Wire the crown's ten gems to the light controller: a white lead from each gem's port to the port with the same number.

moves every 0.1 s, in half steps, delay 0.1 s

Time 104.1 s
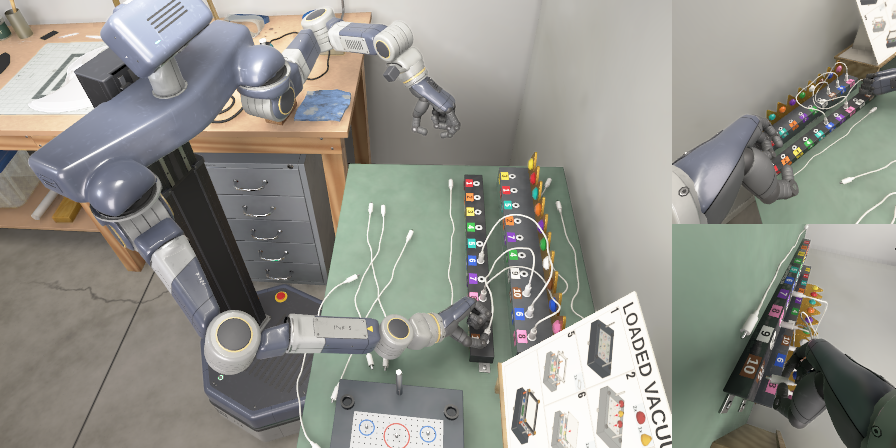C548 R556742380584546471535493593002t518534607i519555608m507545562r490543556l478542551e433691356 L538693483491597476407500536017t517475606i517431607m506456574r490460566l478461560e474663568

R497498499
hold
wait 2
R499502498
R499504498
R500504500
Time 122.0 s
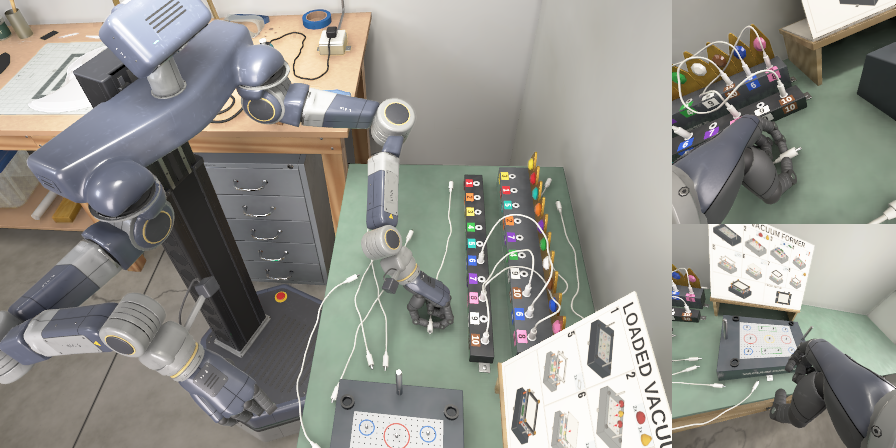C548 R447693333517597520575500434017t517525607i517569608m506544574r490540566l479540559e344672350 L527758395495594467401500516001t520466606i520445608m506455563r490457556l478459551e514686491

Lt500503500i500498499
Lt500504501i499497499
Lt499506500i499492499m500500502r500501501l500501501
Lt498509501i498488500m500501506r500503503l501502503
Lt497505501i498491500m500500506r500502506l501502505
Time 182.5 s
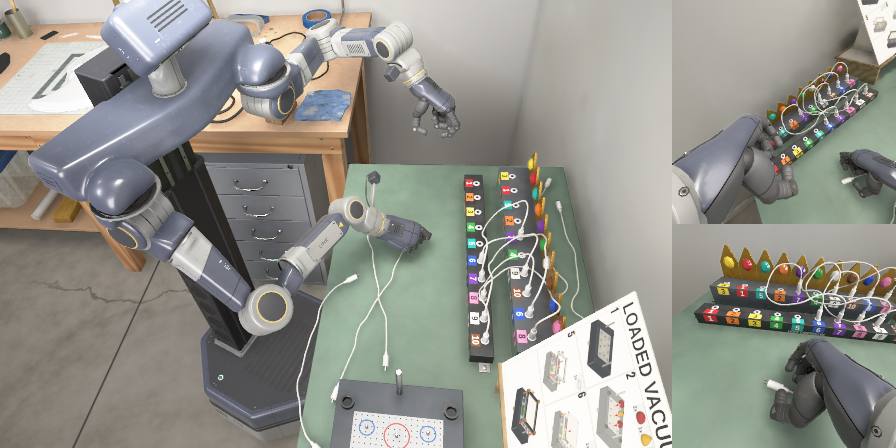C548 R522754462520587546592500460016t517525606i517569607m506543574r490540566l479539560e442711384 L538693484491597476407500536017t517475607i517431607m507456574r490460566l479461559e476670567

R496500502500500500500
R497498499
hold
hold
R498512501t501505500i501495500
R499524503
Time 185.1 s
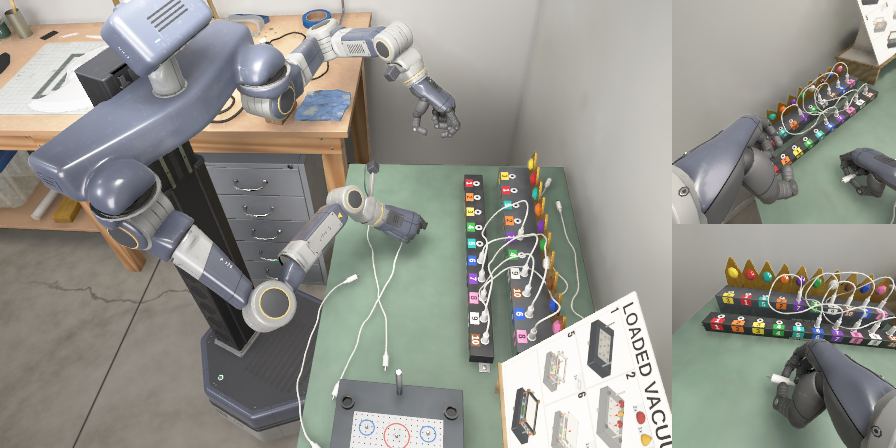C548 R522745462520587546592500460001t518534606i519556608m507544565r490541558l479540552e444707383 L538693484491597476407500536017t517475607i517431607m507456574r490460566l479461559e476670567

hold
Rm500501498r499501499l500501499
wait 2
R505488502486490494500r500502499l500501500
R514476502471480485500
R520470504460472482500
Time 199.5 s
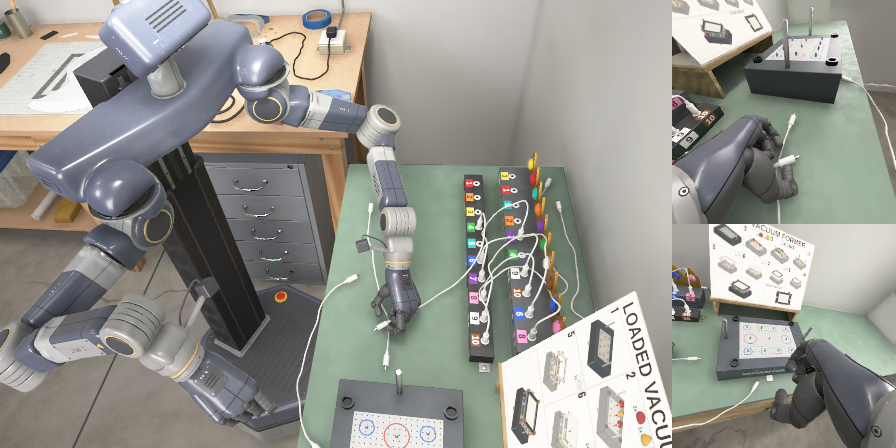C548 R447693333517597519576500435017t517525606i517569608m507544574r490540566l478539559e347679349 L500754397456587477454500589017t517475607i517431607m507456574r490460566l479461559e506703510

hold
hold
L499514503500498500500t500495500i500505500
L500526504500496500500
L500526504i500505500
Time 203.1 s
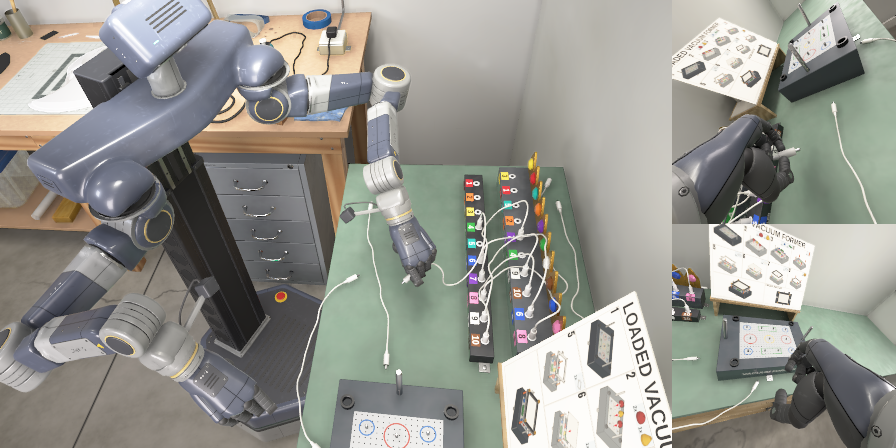C548 R447693333517597519576500435017t517525606i517569608m507544574r490540566l478539559e348679349 L521726413523597497470510595000t518463605i518441607m507455562r490458556l478458551e515674518

L577462549517512439500e497448526
L591478547516512441500e492472529
L605498543516512446500e489494528
L614510538515510448500e491510527
L616516537514510451500e491522522
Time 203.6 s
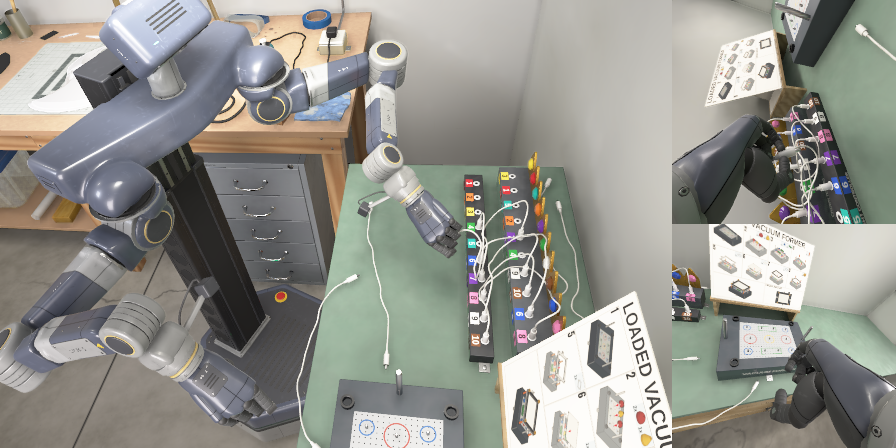C548 R447693333517597519576500435017t517525606i517569608m507544574r490540566l478539559e348679349 L548719425571571505486507599000t518463605i518441607m507455562r490458556l478458551e513668525

L614520534511510455500e490536520
L611528527510508462500
L601534516508506474500
L581538503503504488500
L558538496
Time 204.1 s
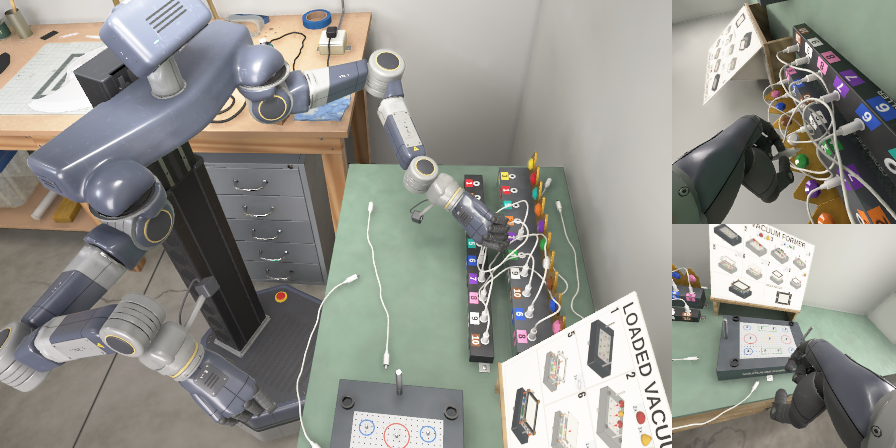C548 R447693333517597519576500435017t517525606i517569608m507544574r490540566l478539559e348679349 L578726431590543505494500600000t518463605i518441607m507455562r490458556l478458551e512678526

L538538495
L520530495
L506520499
L498508501
L498504501
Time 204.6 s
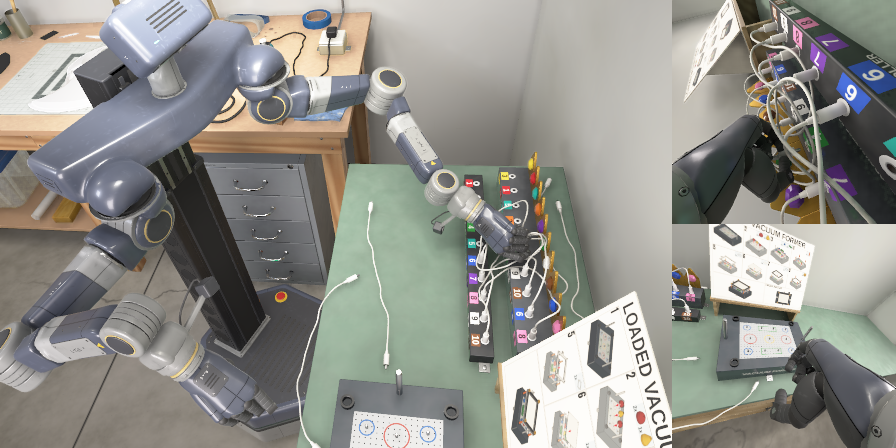C548 R447693333517597519576500435017t517525606i517569608m507544574r490540566l478539559e347679349 L586734430590543505494501600000t518463605i518441607m507455562r490458556l478458551e511685523

hold
hold
hold
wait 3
L497502504
L497506504
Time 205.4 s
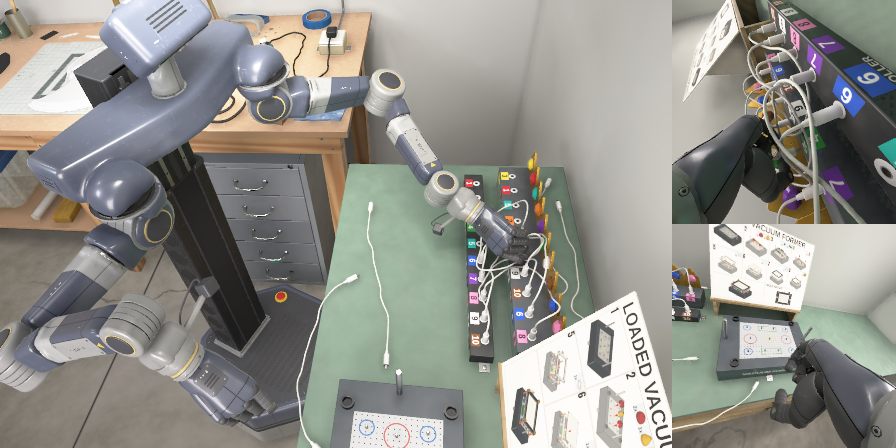C548 R447693333517597519576500435017t517525606i517569608m507544574r490540566l478539559e347679349 L586735430590542505494501600000t518463605i518441607m507455562r490458556l478458551e511686523

L499508503
L499506503
L498506501
L498504501
L498504501
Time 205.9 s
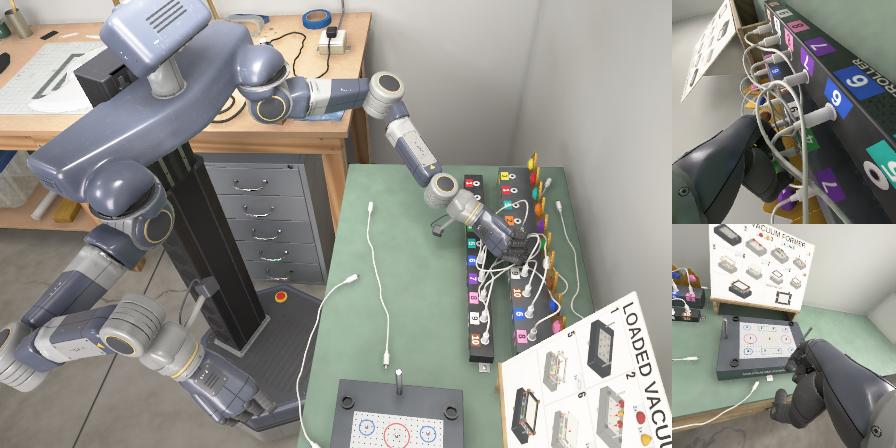C548 R447693333517597519576500435017t517525606i517569608m507544574r490540566l478539559e347679349 L586737430590543505494501600000t517463605i518441607m507455562r490458556l478458551e510688523

L499504503
hold
L499502503
hold
hold
L501506502t502485491i503515491
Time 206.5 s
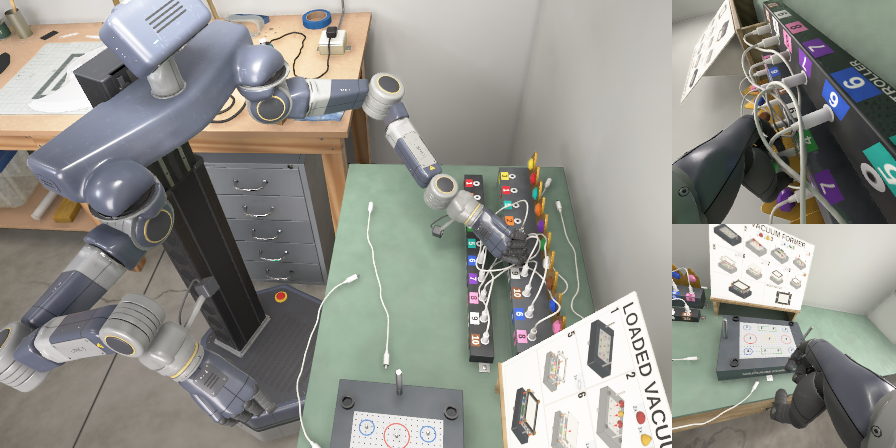C548 R447693333517597519576500435017t517525606i517569608m507544574r490540566l478539559e348679349 L586737430590542505494501600000t517463605i518441607m507455562r490458556l478458551e510688523

L502512504t503483490i504516490r500499500
L500516504i503517490e497512495
L501518506e497512495
L500520504e496516495
L498522505e496518495
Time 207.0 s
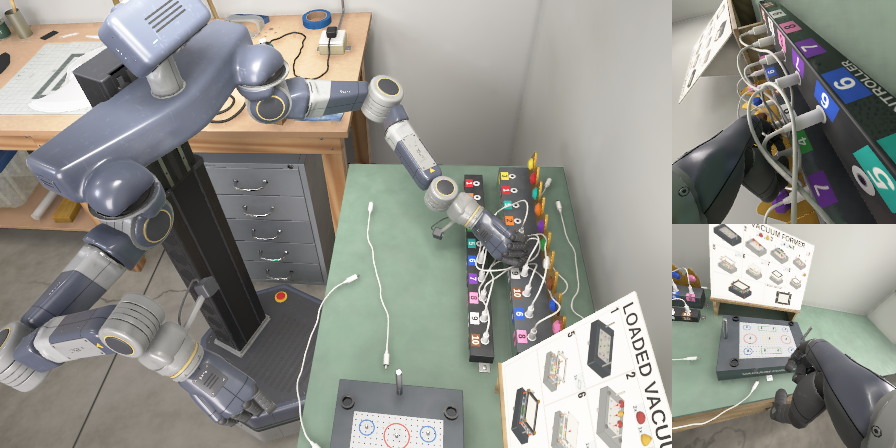C548 R446693333517597519576499435017t517525606i517569608m507544574r490540566l478539559e348679349 L586739431591542504494501600000t516462605i519441608m507455562r490457556l478458551e510690522

L498522505e496514497
Le496510497
L500512504
L499504503
hold
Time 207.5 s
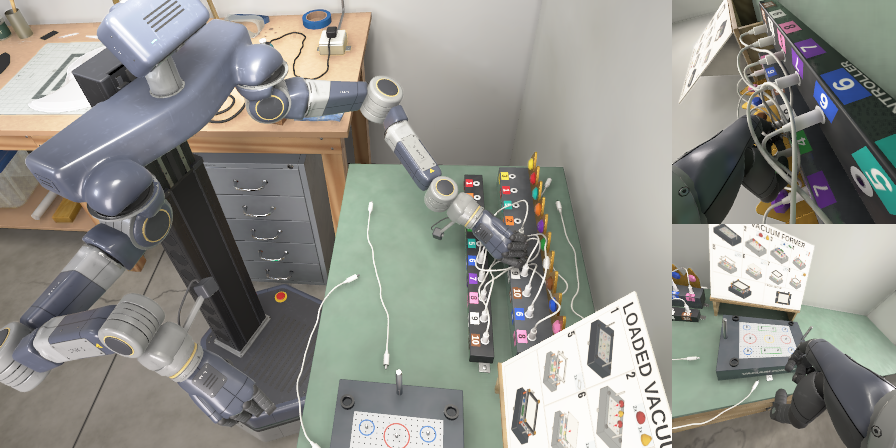C548 R447694333517597519576500435017t517525606i517569608m507544574r490540566l478539559e348679349 L586739431590543504494502600000t516462605i519441608m507455562r490457556l478458551e510690522

hold
hold
hold
L499502503
L499500503t503490495i502512493m500500503r500501502l500501501
L499500503t501503499i499500497m500501506r500501504l501502505
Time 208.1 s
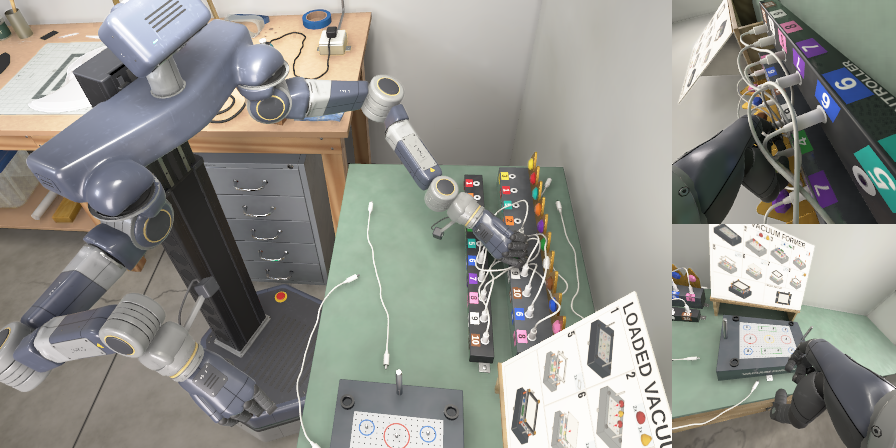C548 R447693333517597519576500435017t517525606i517569608m507544574r490540566l478539559e348679349 L586738431590542505494501600000t517462605i520441608m507455563r490457556l478458551e510689522

Lt500511502i497491500m499501510r500503507l500501506
L495500503t499513502i495490500m499501508r500502507l501502507
L493494503t499512502i497489501m500500506r500501505
L485488501t500508500i498492500m500500502r500500502
L475486499t500504500m500500501r500500502
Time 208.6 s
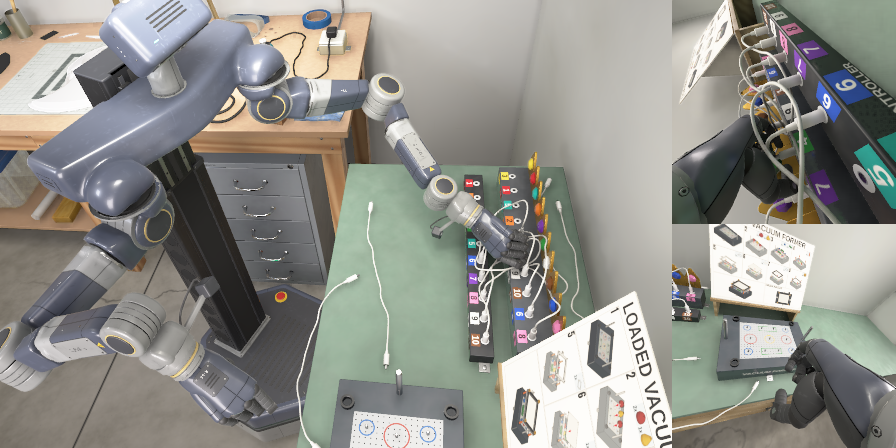C548 R447693333517597519576500435017t517525606i517569608m507544574r490540566l478539559e347679349 L584738431590543505494501600019t517476607i517429607m506457574r490460565l479461559e510688523

L460478499t500500499i500501500
L449472500t500498500i500503500
L446466499
L448464498499500503500e506470508
L442464495494502520500t500499500
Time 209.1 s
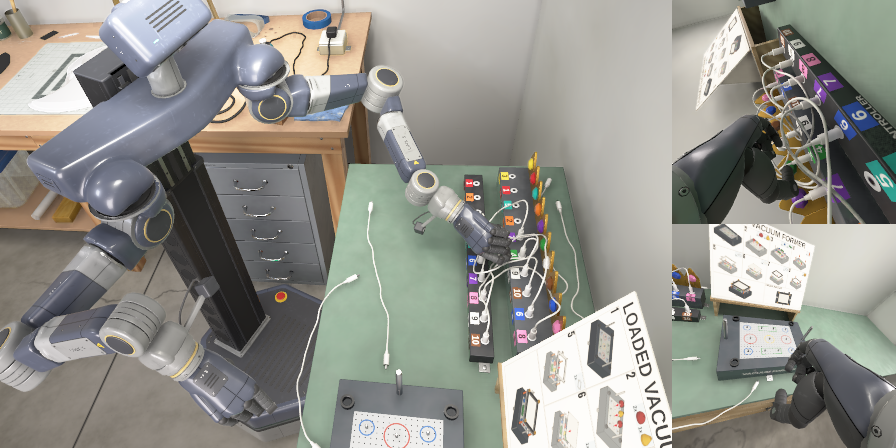C548 R447693333517597519576500435017t517525606i517569608m507544574r490540566l478539559e347679349 L572730430590543504495501600017t517476606i517430607m506457574r490460566l479461559e510683527

L429464490488502539500
L408460484486496549500
L397458479487488551500
L396466468485480552500e515454466
L406480457485470552500e519480448
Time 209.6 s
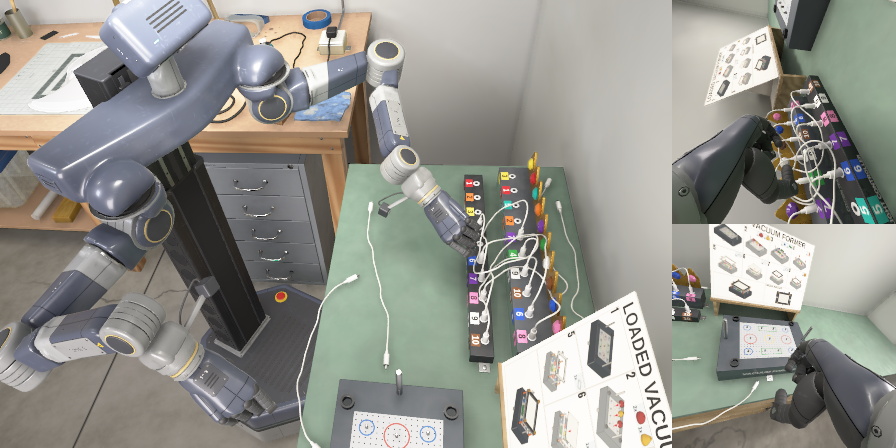C548 R447693333517597519576500435017t517525606i517569608m507544574r490540566l478539559e348679349 L547721424564577502485510598016t517475606i517430607m506457574r490460566l479461559e513666526

L426496449486462549500e521508428
L445508446487458546500e518522422
L457514448486452540500
L458516449485448534500
L459516451482448531500
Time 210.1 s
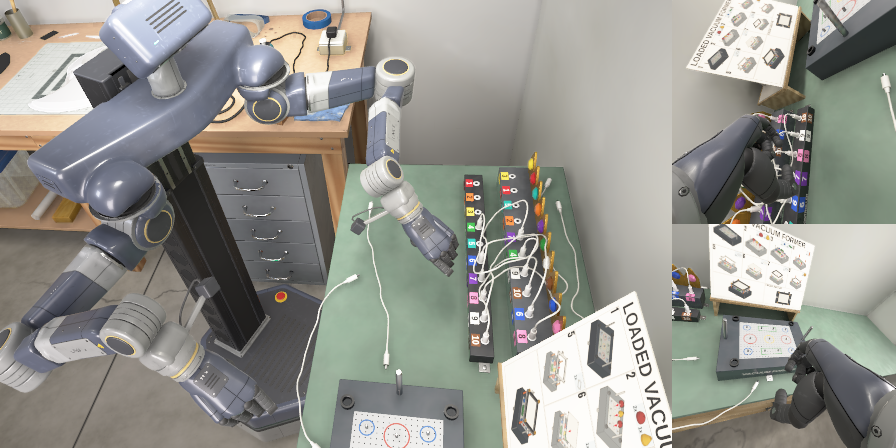C548 R447693333517597519576500435017t517525606i517569608m507544574r490540566l478539559e348679349 L530724410526596508442508581016t517475606i517430607m506457574r490460566l479461559e517672505

L459516453476446529500e496536431
L460516455471446527500
L459516456466448525500
L459518456459450524500
L456522455455452526500
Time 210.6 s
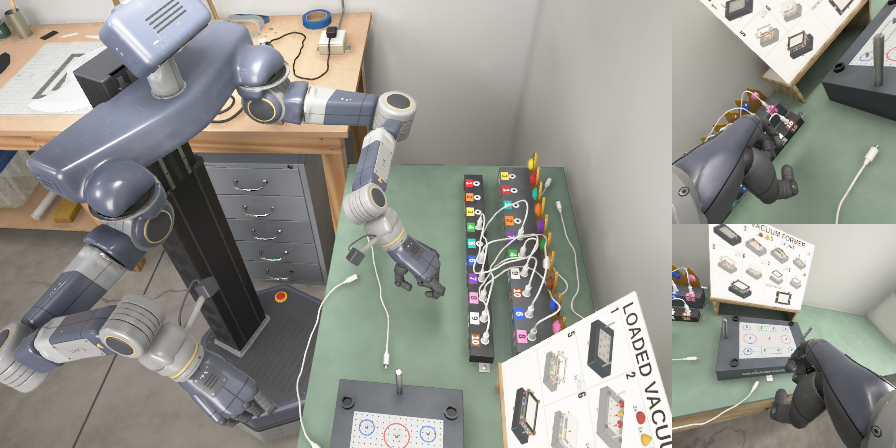C548 R447693333517597519576500435017t517525606i517569608m507544574r490540566l478539559e347679349 L518729396500599485409506542016t517475606i517430607m506457574r490460566l479461559e514686491

L450536451452458525500e470572479
L445554446453464523500e463574478
L448574447465476515500e460570473
L456586455480488505500e461558470
L466578466491496500500e468540471
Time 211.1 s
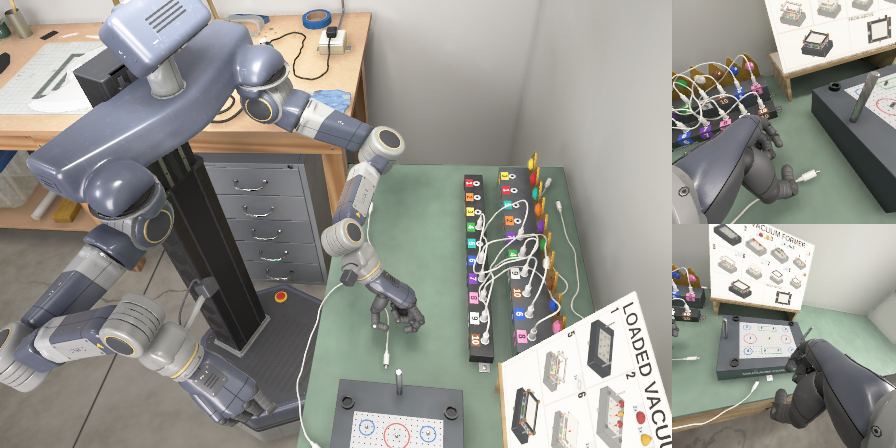C548 R447693333517597519576500435017t517525606i517569608m507544574r490540566l478539559e347679349 L504745381493587452401499514016t517475606i517430607m506457574r490460566l479461559e504704484

L474560475e474524475
L485534487e486512485
L495512498e495504494
Le499500498
hold
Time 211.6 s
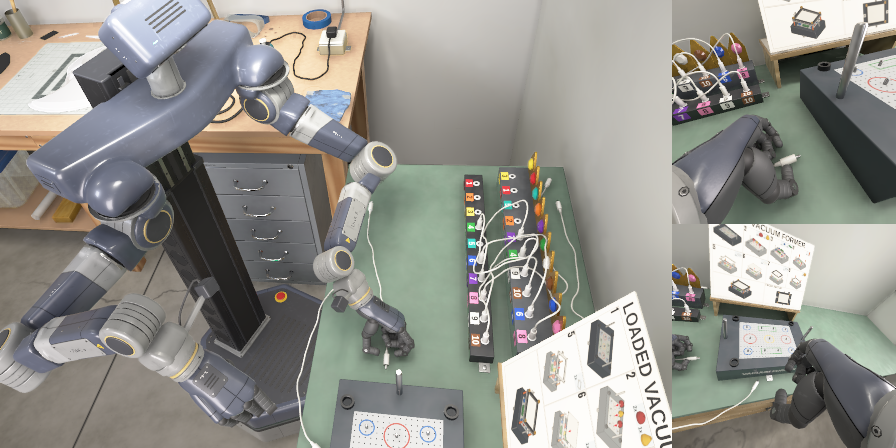C548 R447693333517597519576500435017t517525606i517569608m507544574r490540566l478539559e348679349 L501754377493587451401500514016t517475606i517430607m506457574r490460566l479461559e501708481

hold
hold
L498512501498498501500t500496500i500505500
L499524503
L497522504
L499514503t500498500i500505500
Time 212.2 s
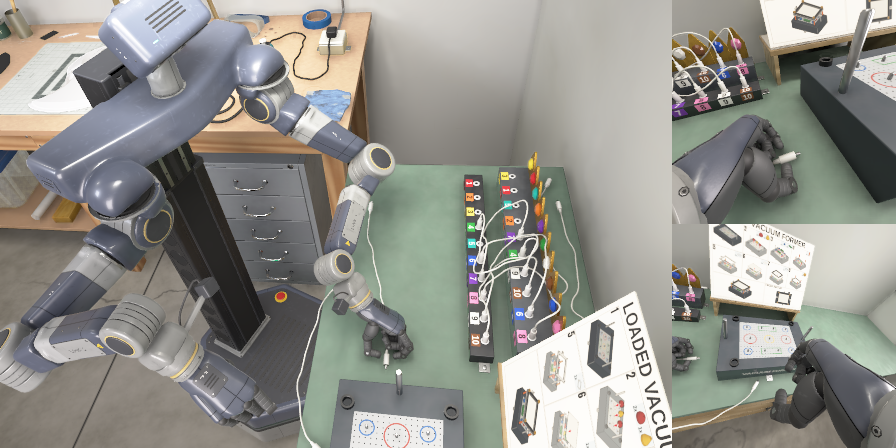C548 R447693333517597519576500435017t517525606i517569608m507544574r490540566l478539559e348679349 L500758377493587450401500513011t517472606i517435608m506457574r490460566l479461559e499710481

L499506503t500498500
L499502503t500498500i500505500
Lt500497500i500505500
Lt500497500i501505500
Lt500497500i501505500
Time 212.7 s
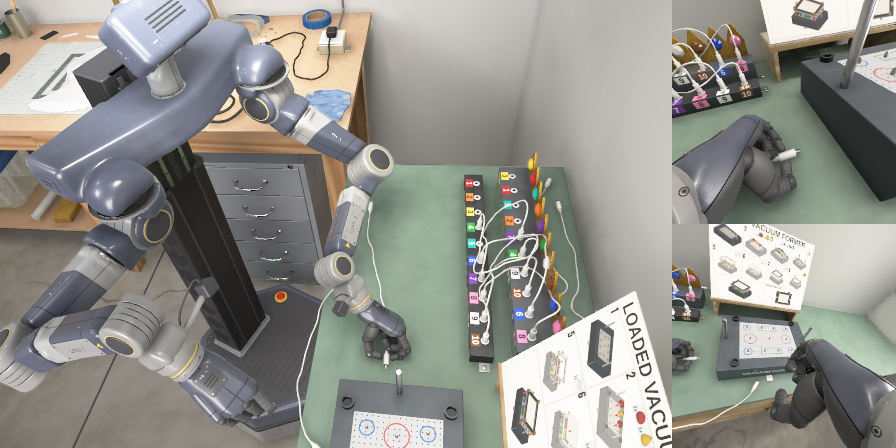C548 R447693333517597519576500435017t517525606i517569608m507544574r490540566l478539559e348679349 L500759377493587450401500513004t518468606i518441608m506457574r490460566l479461559e499710481

Lt500497500i501505500
Lt500501500i500501500
Lt500497498i500504497m500500499r500500499l500499499
L499492503t500492496i501508495m500500497r500500497l501500498
L499482503t501489495i502510494l501500497
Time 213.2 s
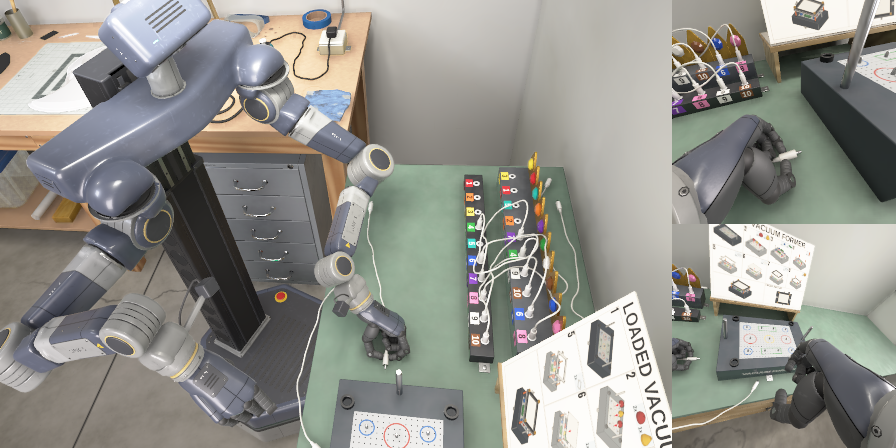C548 R447693333517597519576500435017t517525606i517569608m507544574r490540566l478539559e348679349 L500759377493587451401500513001t518466606i519444607m506457573r490460565l479461558e499710481

L501470502t501494497i501506497m500500497r500500497l501499497e510484493
L501460502t501496498i501505498m500500497r500500497l501499497
L499454503m500500497r500500497
L499454503m500500497r500500497l500500498
L498462501t500496498m500500497r500500497l500500498
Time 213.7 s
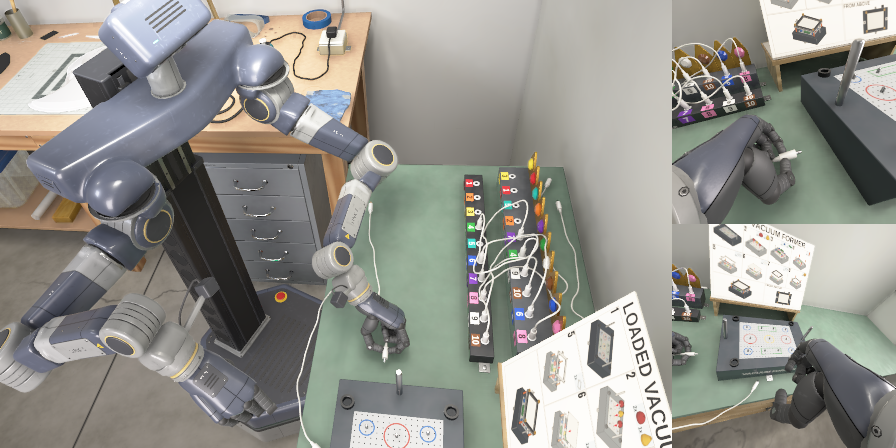C548 R447693333517597519576500435017t517525606i517569608m507544574r490540566l478539559e347679349 L500748377493587450401500513000t518466606i519444608m506457568r490460560l479460554e502706480

L499472503
L499482503m500500497r500499498l500499498
L501492502e506490495
hold
Lm500499498r500499499l500499499
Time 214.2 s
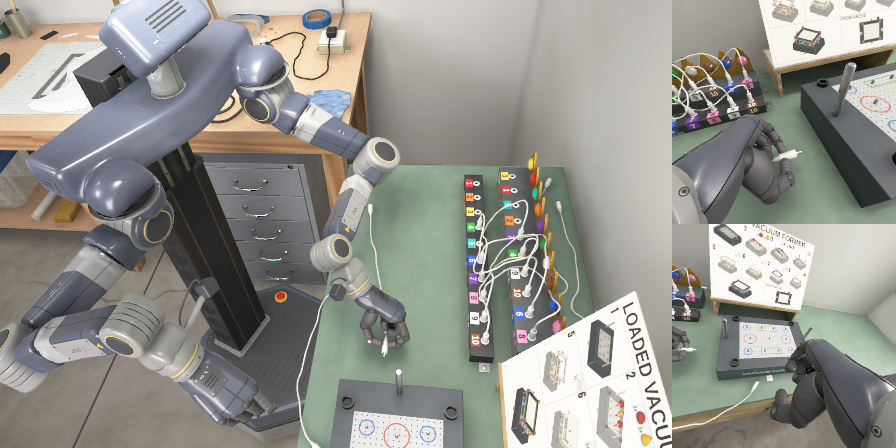C548 R447693333517597519576500435017t517525606i517569608m507544574r490540566l478539559e348679349 L501745377493587450401500513000t518466606i519444608m506457564r490459558l479459552e503704480

hold
hold
L515484531512508488500m500499500r499499499
L531470560521518474500
L544458583530526466500t500495498i501506497r500499499e540450554
L550454594536530460500t500496498r500499499e543436561
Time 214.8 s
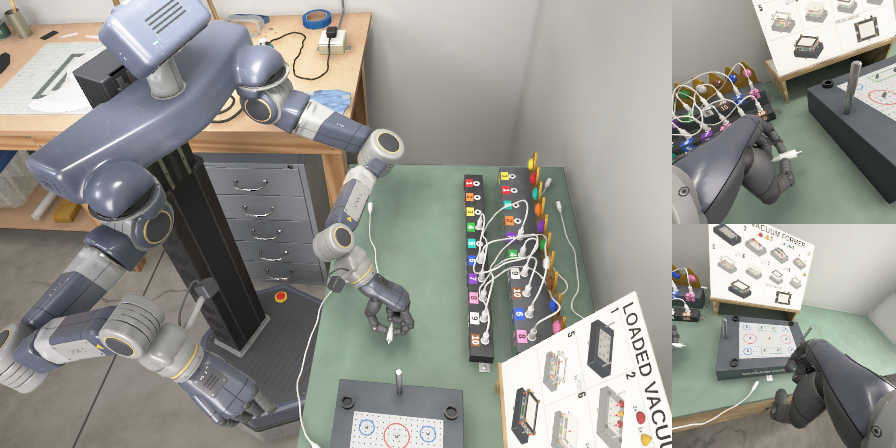C548 R447693333517597519576500435017t517525606i517569608m507544574r490540566l478539559e348679349 L507739388503593463404513525001t518466606i519444608m506455563r490458556l478458551e508698487

L551452597538532459500t500495498e541424567
L549456596540532458500t500494497i501507496e534422570
L549456596539532457500t501493496i502508495e525418575
L549456596539532457500t501492496i502509495e516416579
L551456600539532457500t501493497i501508496e505414589
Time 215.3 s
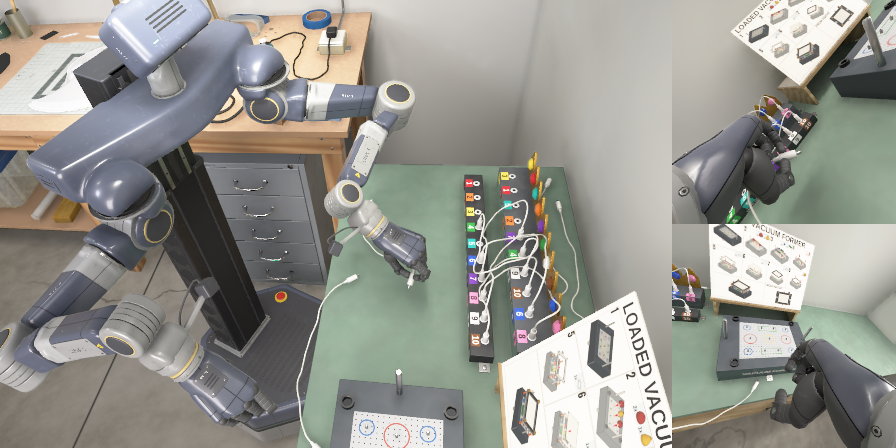C548 R447693333517597519576500435017t517525606i517569608m507544574r490540566l478539559e347679349 L522727415535593492427532560001t518466606i520444608m506455563r490457556l478458551e516677507

L552458599538532459500t500496498i500505497e493408592
L560466597536530460500e480410592
L571478597534528464500e466422596
L579492591531526467500e459440591
L588502586527524469500t501495498i501506497e458454574
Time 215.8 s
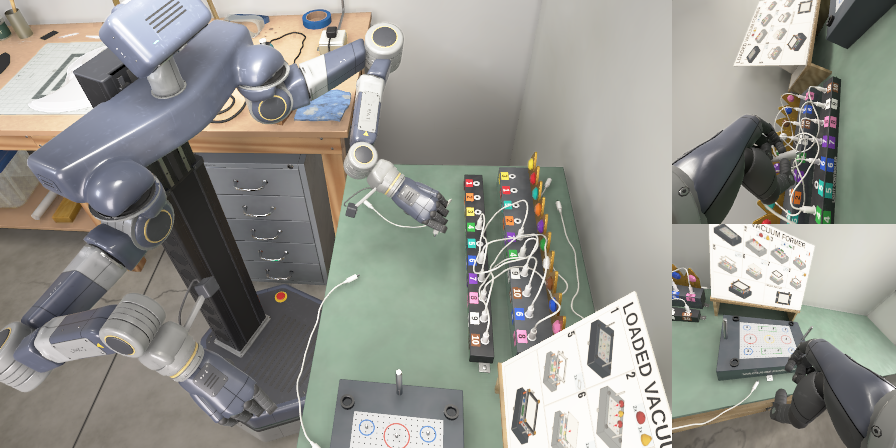C548 R447693333517597519576500435017t517525606i517569608m507544574r490540566l478539559e348679349 L541719441566575507460528587001t517466606i519444608m506455563r490457556l478458551e510655532

L593508582527522469500
L595510581526522472500
L595512581526522472500t500494497i501507496
L594514579524522471500t501493496i502508496e465528552
L597520567521520474500t501491496i502509495e473554542
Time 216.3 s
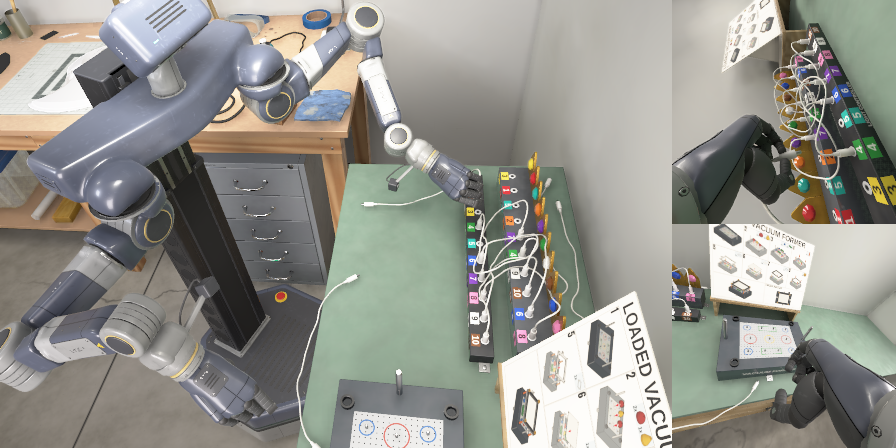C548 R447693333517597519576500435017t517525606i517569608m507544574r490540566l478539559e348679349 L568721463586551506485512598001t518466606i519444608m506455563r490457556l478458551e499655548

L596526551519516480500t501490495i502510494e486580527
L586532525512510488500t501489494i501511493e499584503
L569536505e510578484
L547538495t501488494i500512493e508570480
L527534496t502487493i495510494e500560487
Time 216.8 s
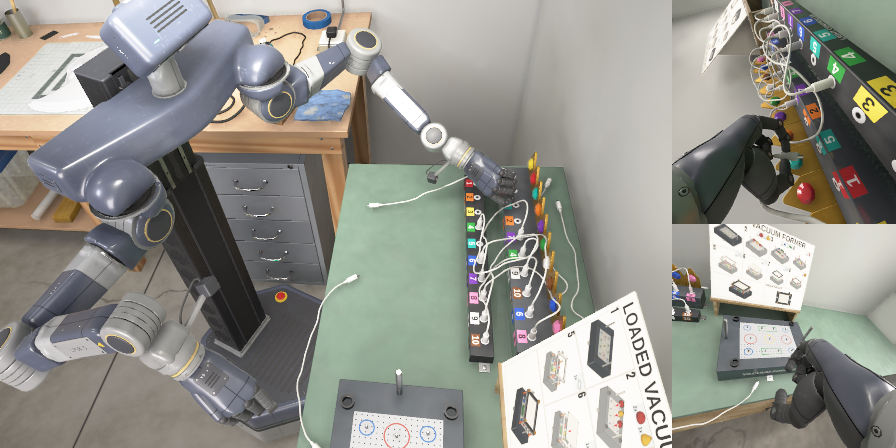C548 R447693333517597519576500435017t517525606i517569608m507544574r490540566l478539559e348679349 L590731470590543504494504600001t516466607i526445608m506455563r490457556l478458551e499675549

L510524497t503489494i495509495e497542493
L500512500t503493496i497507496m500500499e496522497
L498504501t502494497i498507497e499508498
L498502501e501506497
Le501504497
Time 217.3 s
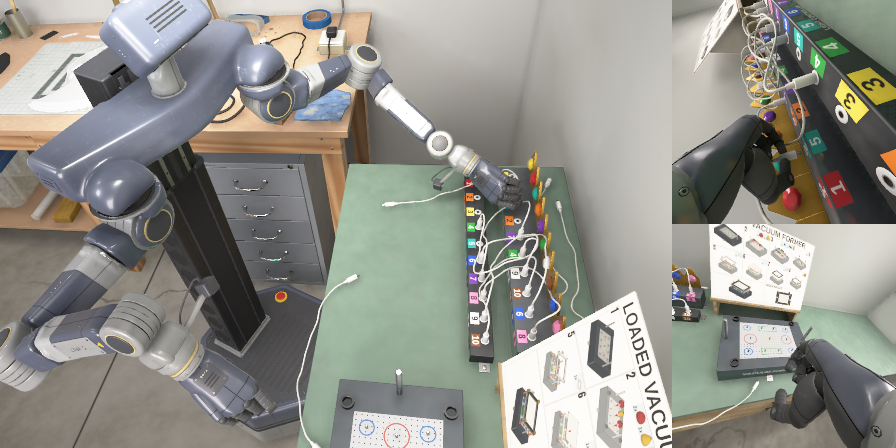C548 R447693333517597519576500435017t517525606i517569608m507544574r490540566l478539559e348679349 L591735469590542504494504600001t517466606i519445609m506455562r490457556l478458551e498681548

hold
hold
hold
hold
L498502501
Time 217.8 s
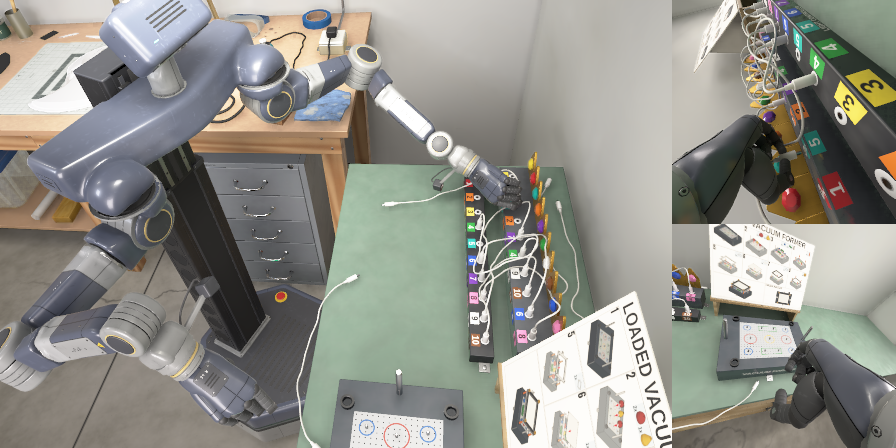C548 R447693333517597519576500435017t517525606i517569608m507544574r490540566l478539559e348679349 L591735469590542504494504600001t517466607i518445609m506455562r490457556l478458551e498681548

L498504501
L498506501
L498504501
L498504501
L498504501
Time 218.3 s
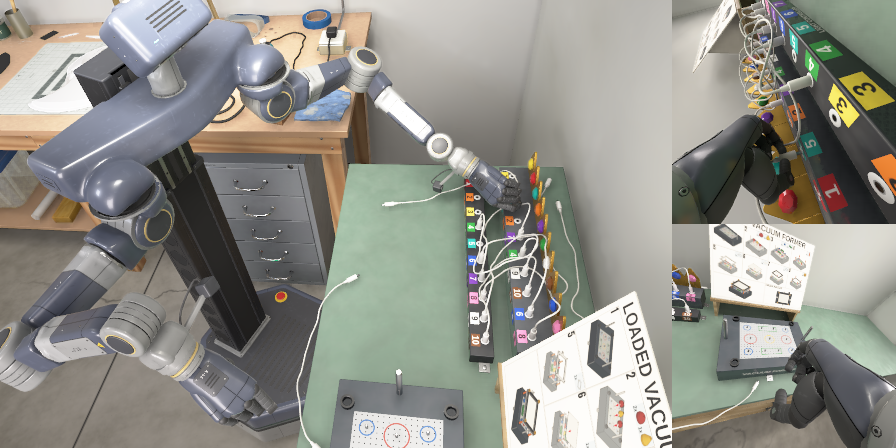C548 R447693333517597519576500435017t517525606i517569608m507544574r490540566l478539559e348679349 L591736469591542504494504600001t517466607i518445609m506455562r490457556l478458551e497683548

L498504501
L498504501
L499504503t502493497i502508496m500500501
Lt502492496i502509495
Lt502490495i502510494
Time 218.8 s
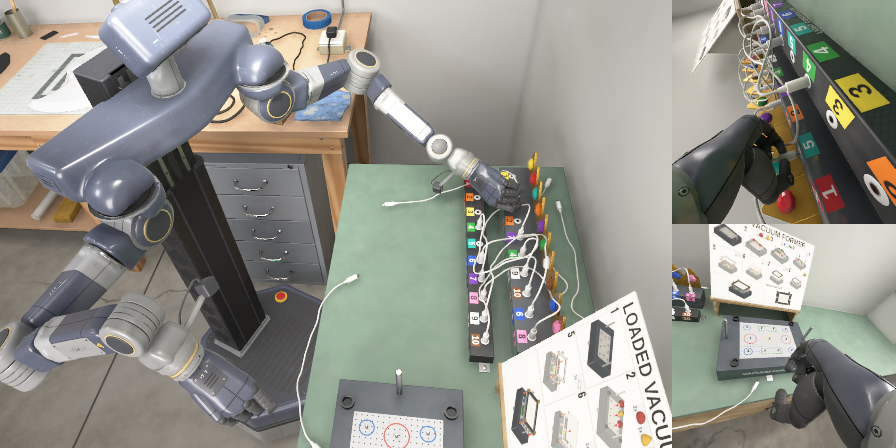C548 R447693333517597519576500435017t517525606i517569608m507544574r490540566l478539559e348679349 L591737469590542504494505600001t517466606i519445609m506455563r490457556l478458551e497685548

Lt502489495i502511493
Lt502486493i502514491
L501502502t503480489i504519487
L503504501t503480488i504519486
L503508501
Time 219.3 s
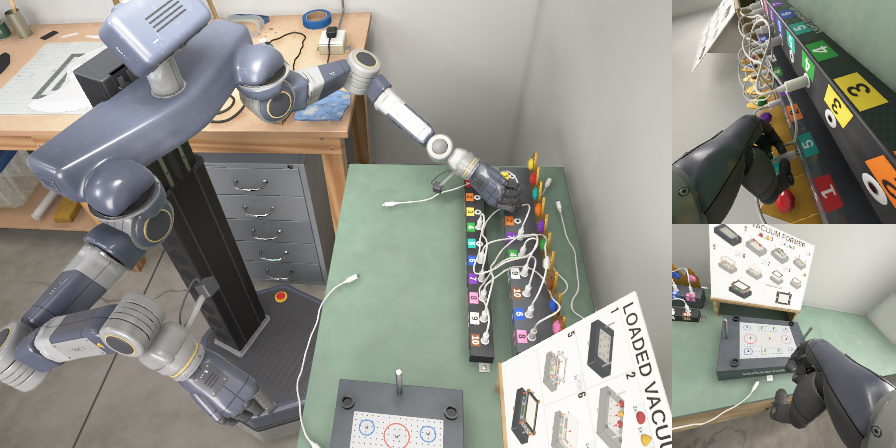C548 R447693333517597519576500435017t517525606i517569608m507544574r490540566l478539559e348679349 L591737469591542504494505600000t517465606i519445609m506455563r490457556l478458551e497685548

L503512501
L501516502
L499520503
L497522504
L498524505
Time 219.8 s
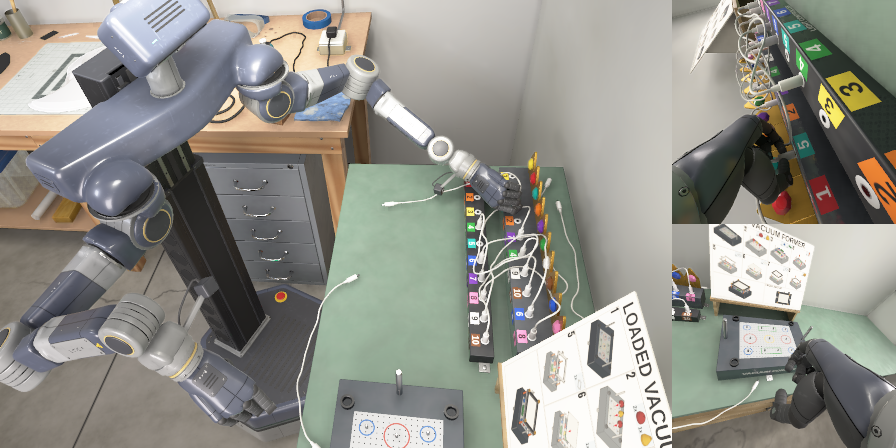C548 R446693333517597519576499435017t517525606i517569608m507544574r490540566l478539559e348679349 L592739469591542504494505600000t515465606i519444609m506455563r490457556l478458551e496689547

L500522504
hold
L501512502
L501504502
L501502502
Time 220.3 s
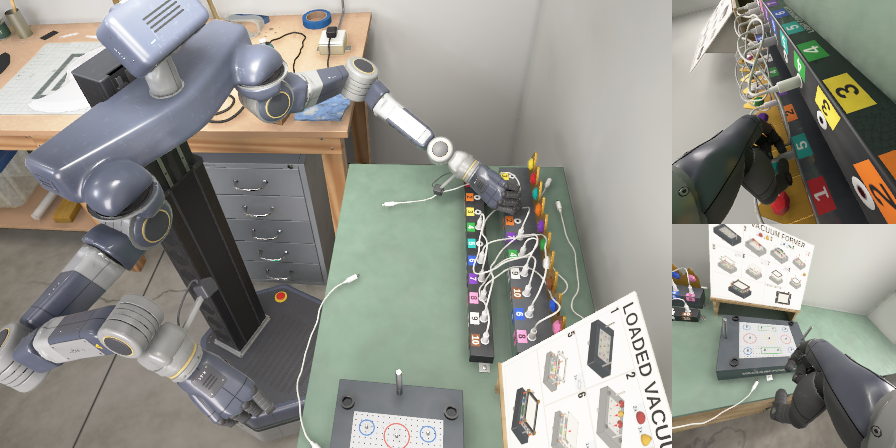C548 R447693333517597519576500435017t517525606i517569608m507544574r490540566l478539559e348679349 L592739469591542504494505600000t515465606i519444609m506455563r490457556l478458551e496689547

hold
hold
L501502502i504519486
L500500500t503487494i502512491m500501502r500501502l500501501
Lt502500498i500498496m500502507r500502507l501502505
L500498500t501509501i498488499m500500508r500502506
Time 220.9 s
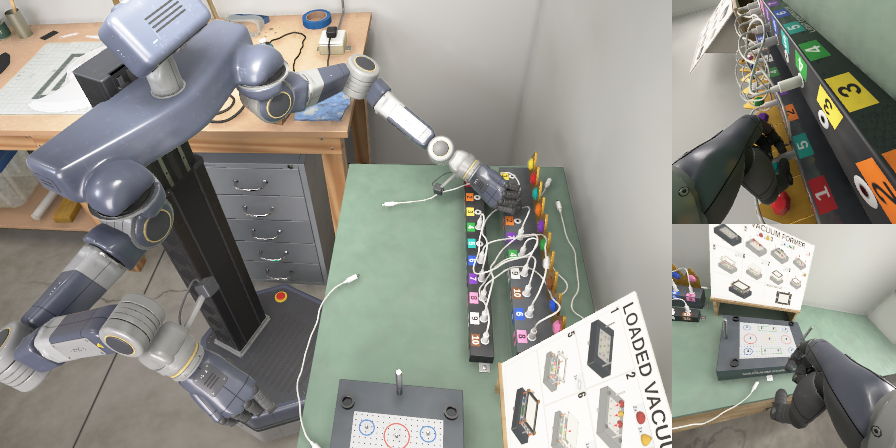C548 R447693333517597519576500435017t517525606i517569608m507544574r490540566l478539559e348679349 L592739469591542504494504600000t516465606i519444609m506455564r490458557l478459551e496688547

L498498501t500510500i497486499m500500506l501501507
L493494499t501511502i498488501m500500505r500500502
L483488502t500504500i499496500r500500502
L471484501r500500502e502466513
L460478499m500500501r500500502e504450513
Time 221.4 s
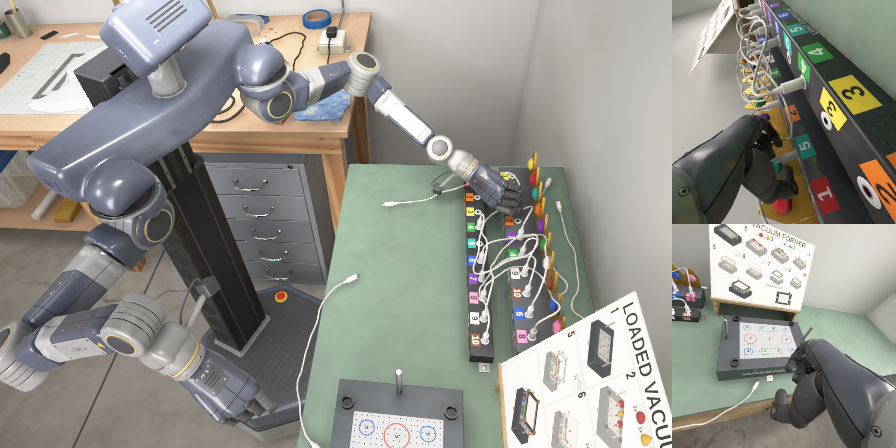C548 R447693333517597519576500435017t517525606i517569608m507544574r490540566l478539559e348679349 L590737469590542504494504600018t517476607i517430607m506456574r490459564l479461559e497683549

L450472498r500500502e502444514
L446466499e497442517
L445464502499502503500e493444517
L438464510493512517500e470452534
L425464520484520532500
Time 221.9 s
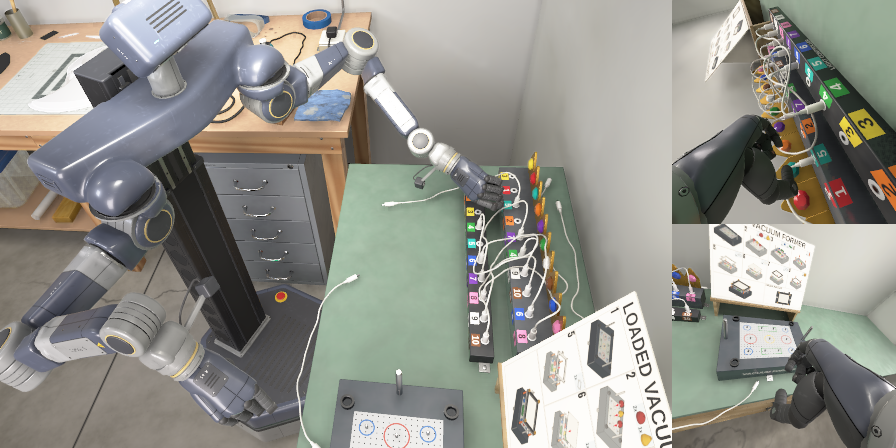C548 R447693333517597519576500435017t517525606i517569608m507544574r490540566l478539559e348679349 L576729469590544502495505600017t517476606i517431607m506456574r490459566l479461559e493668555

L407460529476522543500
L394460533473522549500
L398474534474518557500
L413494531478514564500
L434512525482510569500e484476508
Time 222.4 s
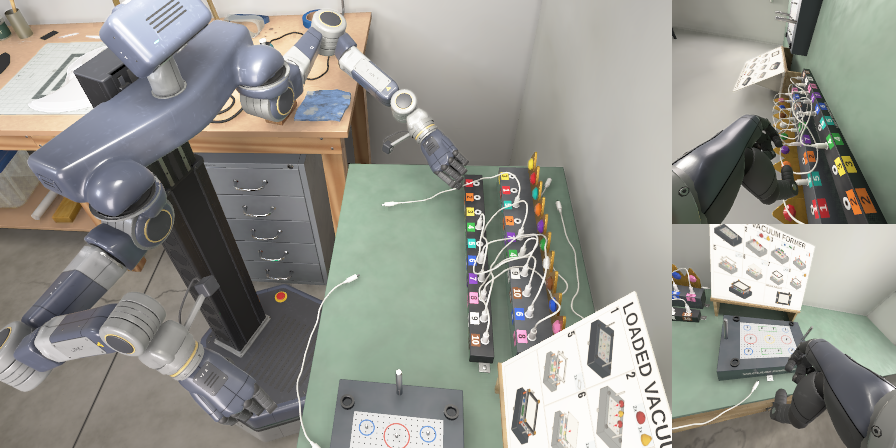C548 R447693333517597519576499435017t517525606i517569608m507544574r490540566l478539559e348679349 L549722476560576475506527596017t517476606i517431607m506456574r490459566l479461559e474662568

L453524523487504569500e507478497
L462530523494500570500e530472483
L462532523502498568500e538466477
L461532521510498566500
L460534519515498564500
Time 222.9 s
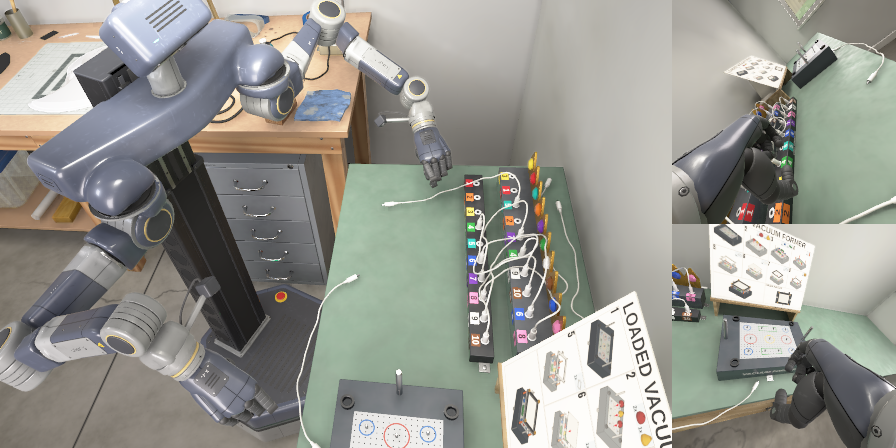C548 R447693333517597519576500435017t517525606i517569608m507544574r490540566l478539559e348679349 L535730482503595469487532594017t517476606i517431607m506456574r490459566l479461559e481654564

L458538518520498564500
L454546520522498560500
L443562525520496546500e530512479
L434574530517496530500e505534502
L437570526510498515500e488544517
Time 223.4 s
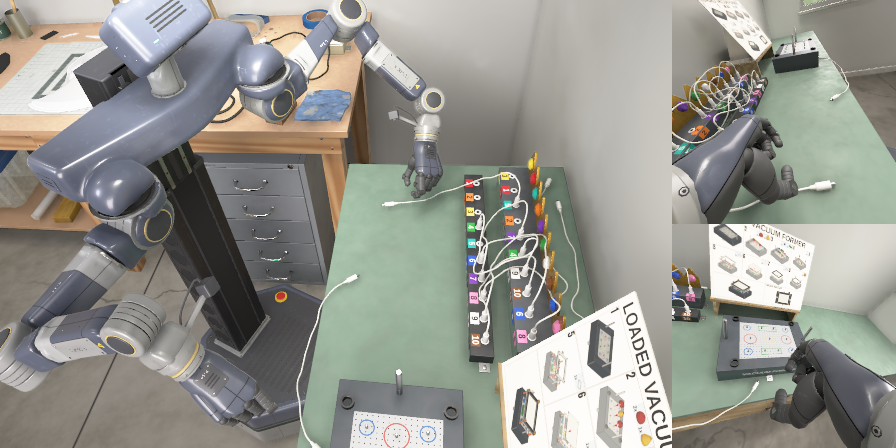C548 R447693333517597519576500435017t517525606i517569608m507544574r490540566l478539559e348679349 L520744488455588484474504596017t517476606i517431607m506456574r490459566l479461559e490654558

L452556521e476550525
L472532511e480534519
L490512503e494512505
Le500500500
hold
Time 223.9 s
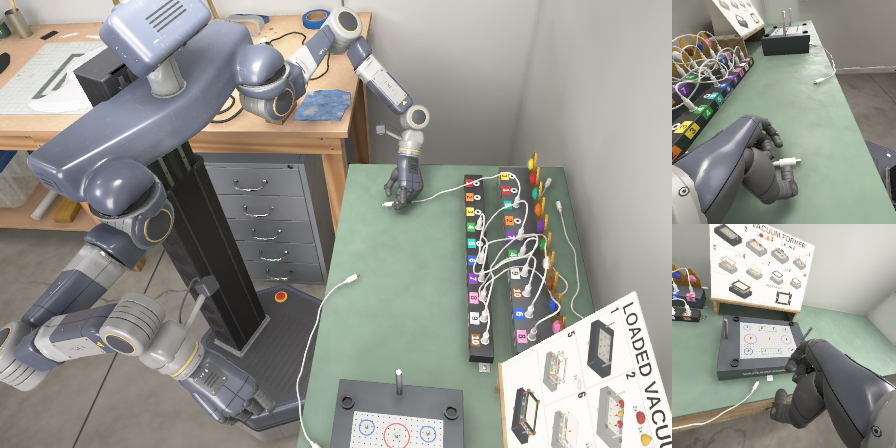C548 R447693333517597519576500435017t517525606i517569608m507544574r490540566l478539559e348679348 L511754492452587486473500596017t517476606i517431607m506456574r490459566l479461559e486662561

hold
hold
hold
L499512503t501496500i501504500
L497524504t501495500
L497524504i501504500
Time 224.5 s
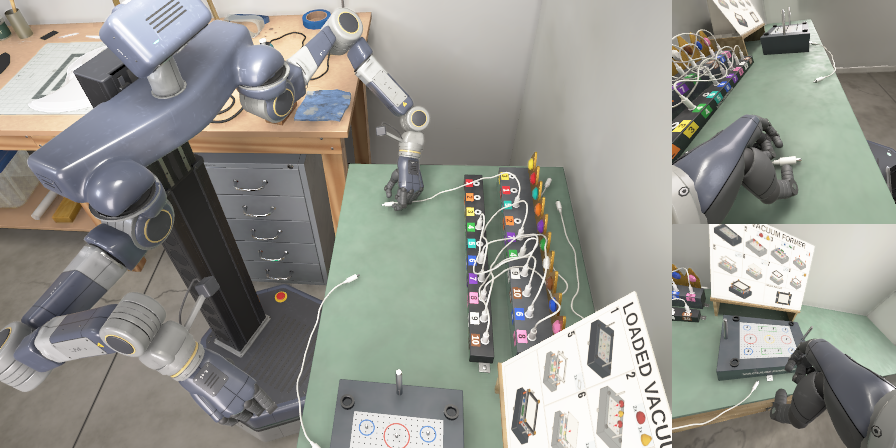C548 R447693333517597519576500435017t517525606i517569608m507544574r490540566l478539559e348679349 L511757492452587486473500596013t517473606i518433607m506456574r490459566l479461559e487663561

L499516503i500504500
Lt500499500i500504500
Lt500498500i500504500
L500500500t499497500i500504500
Lt500497500i501504500
